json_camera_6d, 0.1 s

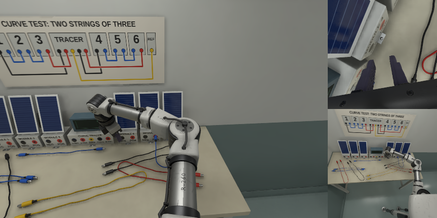R -233 141 723, 12 72 69, 70 43 -57, 29. Base. Head 0 30. Camera 565, 0 -87 -50
{"arm": {"position": [-0.233, 0.141, 0.723], "rotation": [0.708, -0.547, 0.447, 0.696, 0.432, -0.574], "gripper": 0.029}, "base": [0.000, 0.000, 0.000], "head": [0.000, 0.523]}

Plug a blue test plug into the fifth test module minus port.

{"arm": {"position": [-0.294, 0.148, 0.717], "rotation": [0.889, -0.404, 0.213, 0.424, 0.555, -0.716], "gripper": 0.029}, "base": [0.000, 0.000, 0.000], "head": [0.002, 0.524]}
